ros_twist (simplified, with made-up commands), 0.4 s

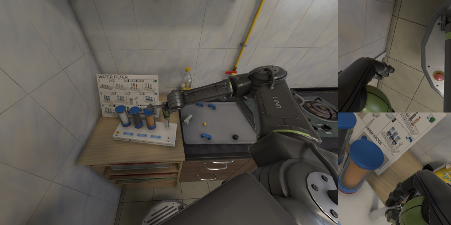R 497 -208 968, -2 0 -100, 98 -18 -1, 6, tips 15 36 124, 23 52 124, 6 62 126, -10 40 64, -21 39 57. L 28 256 487, -76 -24 -61, -39 -59 71, 96, tips 15 12 123, 21 -106 124, 4 -106 125, -13 -107 122, -28 -104 102. Base. Head -25 45. Camera 96 -35 1444, 64 -30 -71, -42 -91 0

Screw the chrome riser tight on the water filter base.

right_twist: {linear: {x: 0.008, y: 0.000, z: 0.004}, angular: {x: -0.01, y: -0.03, z: -1.93}}
right_gripper: {position: 0.000}
right_thumb: {thumb_x: 0.000, thumb_y: 0.000, thumb_z: 0.000}
right_index: {index_x: 0.000, index_y: 0.000, index_z: 0.000}
right_middle: {middle_x: -0.001, middle_y: -0.003, middle_z: 0.000}
right_ring: {ring_x: 0.000, ring_y: 0.000, ring_z: -0.011}
right_little: {little_x: 0.000, little_y: 0.000, little_z: -0.007}
left_twist: {linear: {x: 0.000, y: 0.001, z: -0.001}, angular: {x: 0.00, y: 0.00, z: 0.00}}
left_gripper: {position: 0.096}
left_thumb: {thumb_x: 0.000, thumb_y: 0.000, thumb_z: 0.000}
left_index: {index_x: 0.000, index_y: 0.000, index_z: 0.000}
left_middle: {middle_x: 0.000, middle_y: 0.000, middle_z: 0.000}
left_ring: {ring_x: 0.000, ring_y: 0.000, ring_z: 0.000}
left_little: {little_x: 0.000, little_y: 0.000, little_z: 0.000}
cmd_vel: {linear: {x: 0.000, y: 0.000}, angular: {z: 0.000}}
head: {pan: 0.00, tilt: 0.00}
